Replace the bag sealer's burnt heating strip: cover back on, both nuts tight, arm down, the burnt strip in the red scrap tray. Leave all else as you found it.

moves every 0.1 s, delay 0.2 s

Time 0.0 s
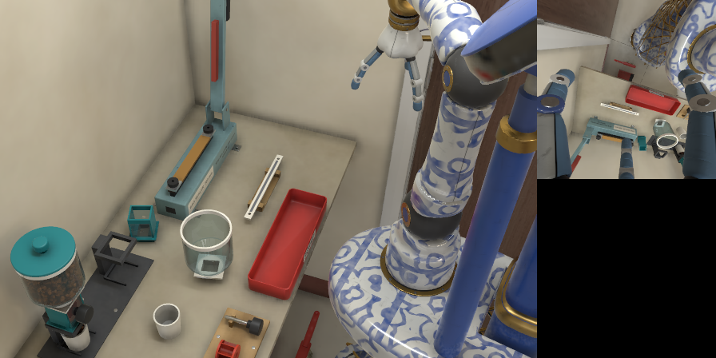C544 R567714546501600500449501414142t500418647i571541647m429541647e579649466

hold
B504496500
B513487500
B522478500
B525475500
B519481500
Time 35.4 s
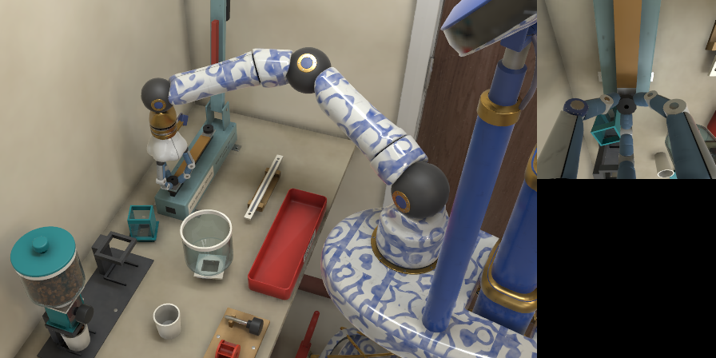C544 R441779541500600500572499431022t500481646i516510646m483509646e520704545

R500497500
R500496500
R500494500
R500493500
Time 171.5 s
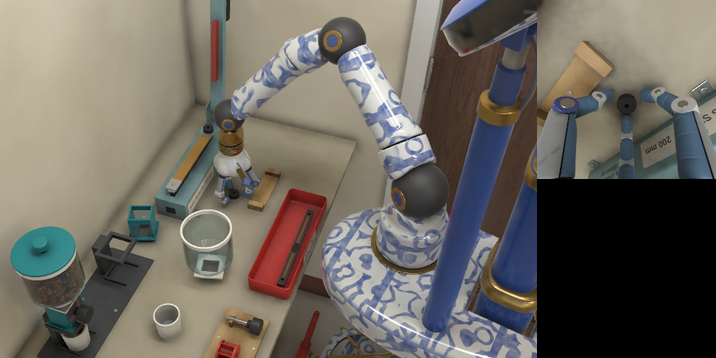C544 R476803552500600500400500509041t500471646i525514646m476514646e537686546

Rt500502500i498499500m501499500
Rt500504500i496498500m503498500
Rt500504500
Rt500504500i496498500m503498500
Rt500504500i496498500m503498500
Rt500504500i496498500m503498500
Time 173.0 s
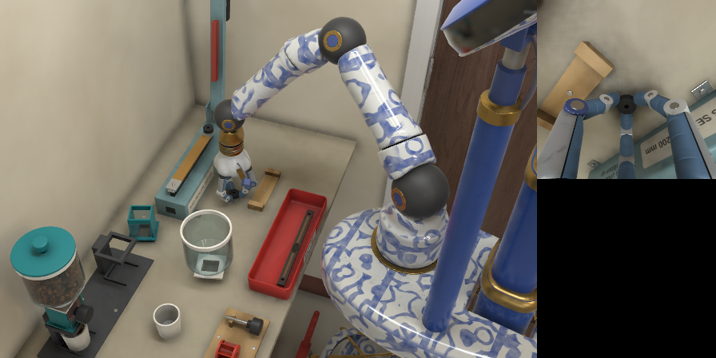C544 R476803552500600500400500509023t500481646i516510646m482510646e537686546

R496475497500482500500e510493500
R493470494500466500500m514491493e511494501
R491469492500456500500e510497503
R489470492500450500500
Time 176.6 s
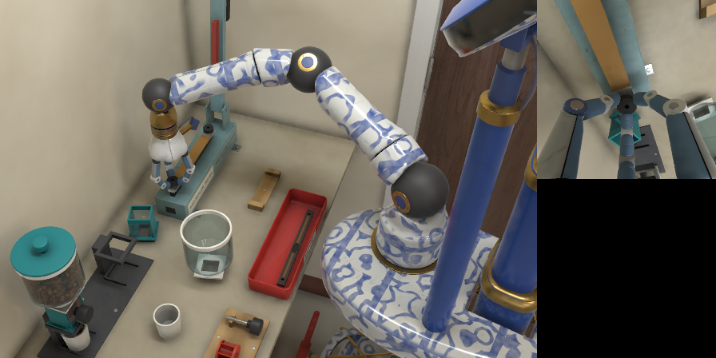C544 R441779541500600500526500403022t500482646i516509646m483510646e521703544

R500499500500555500500
R501499500500555500500
R500499499500555499500e498493493
R500499500500555499500
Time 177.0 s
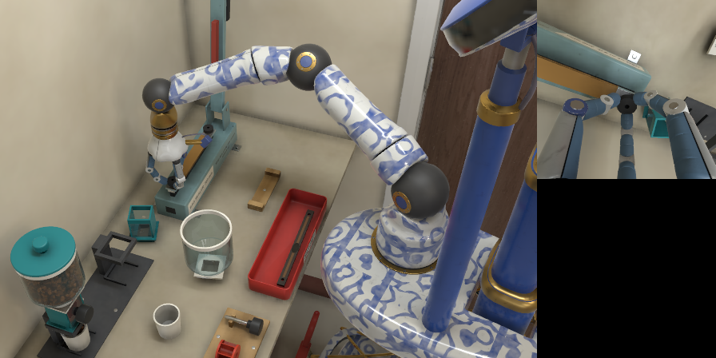C544 R441779541500600500447500415022t500482646i517509646m484510646e520699541

R500499500500554499500
R500499500501554500500
R500499500501555500500e498492492
R500499500500555500500i482492490m514489491
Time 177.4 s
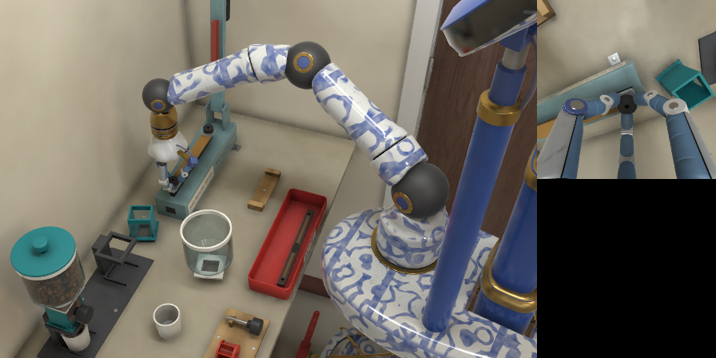C544 R441779541500600500402500482022t500482646i517509646m484510646e519695538

R500499500500554500500
R500499500500554500500
R500499500500555500500
R500499500500555500500e497495491
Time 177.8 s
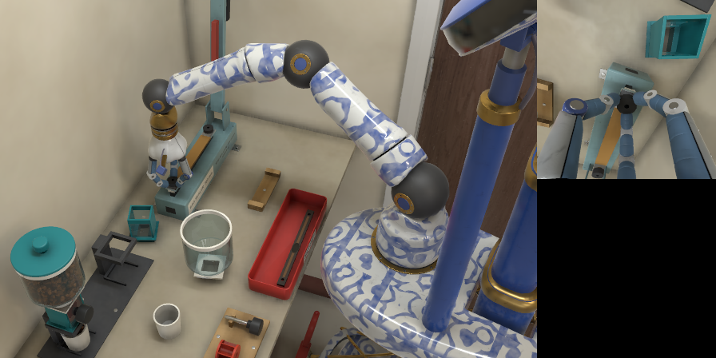C544 R441779541500600500420500560021t500482646i516509646m483510645e518692534

R501499500500554499500i484492491
R501499501500554499500
R501499500500555500500
R501499500500555500500
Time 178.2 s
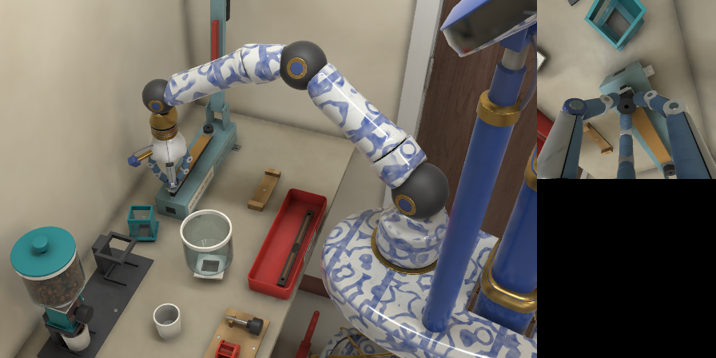C544 R441779541500600500490500599022t500482646i516509646m483509645e516689529

R501499500500554500500e497495490
R501499500501554499500
R501499500500555499500
R501499500500551500500
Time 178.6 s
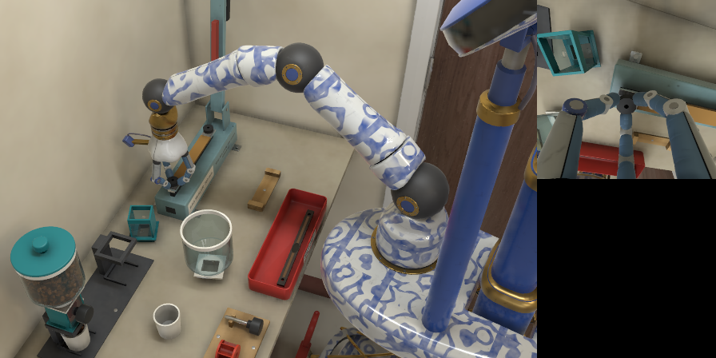C544 R441780541500600500566500575022t500481646i516509646m483509645e515687524

R501499500500532500500
hold
hold
hold
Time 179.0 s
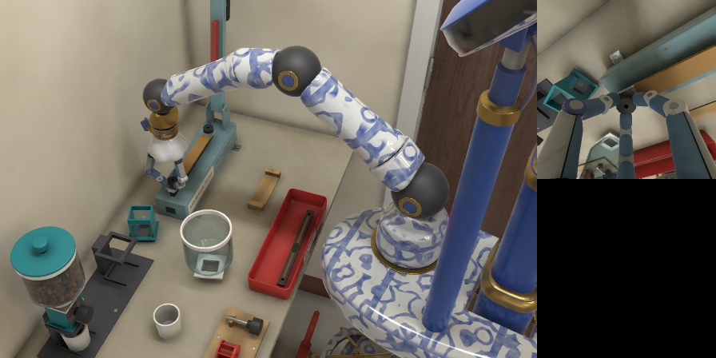C544 R441780541500600500599500516022t500481646i516509646m483509645e513686519

Rt500507497i492496496m508496496
Rt500501500i499500500m501500500
Rt500499500i501500500m499500500
R501499500500496500500t500498500i501501500m499501500
R500500500500477500500i502501500m498501500e503502508
R500500500500457500500t500498500i502502500m498501500
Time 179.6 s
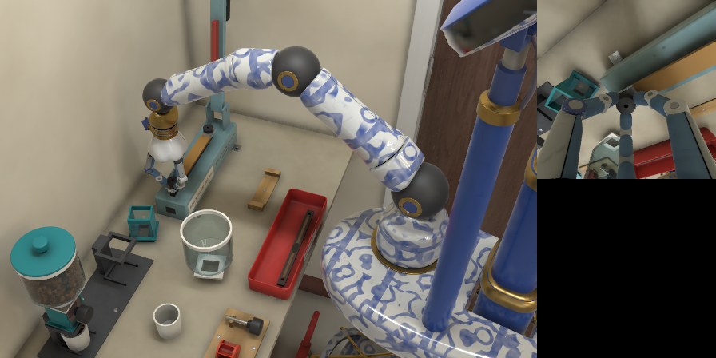C544 R441779541500600500599500516025t500479646i517510646m481509646e513686519

R500500500500448500500t500498500i502501500m498501500
R500499500500446500500m499500500
R500499500500445501500t500499500i502501500m499501500e506504513
R501500500500445501500t500498500i502501500
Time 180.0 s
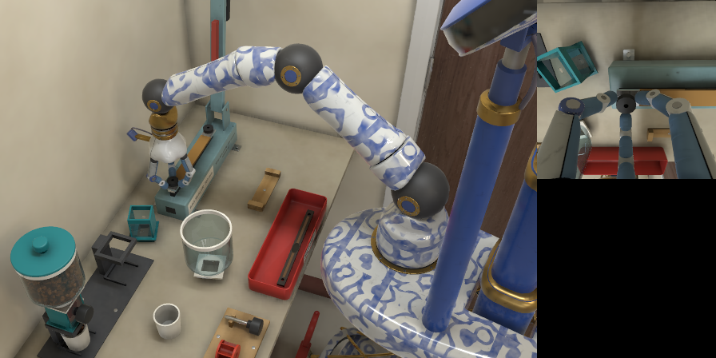C544 R441780541500600500570500572030t500477646i519511646m480511646e514687523

R501500501500446500500i502501500m499502500
R500500500500446500500
R499500500500446500500e504507513
R500500500500445500500m499501501
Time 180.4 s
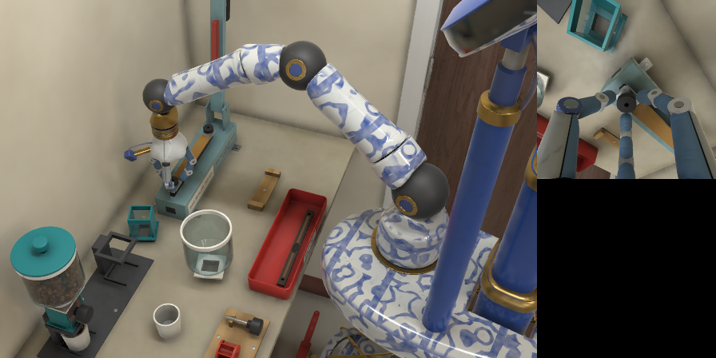C544 R441779541500600500495500600033t500475646i521512646m479512646e516688528

R500500501499445500500
R500500500499446500500
R501500500500446500500
R500499500500446501500e504508511
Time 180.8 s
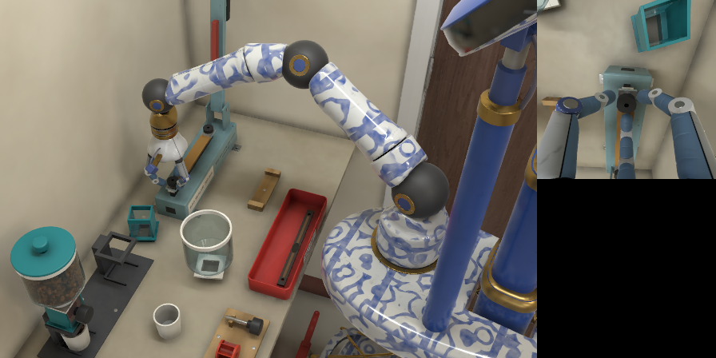C544 R441779541500600500423500564035t500475646i522512646m478513647e518691533

R500500499499445500500
R500500500500445500500
R500500500500446501500
R501500500500446500500e503509509
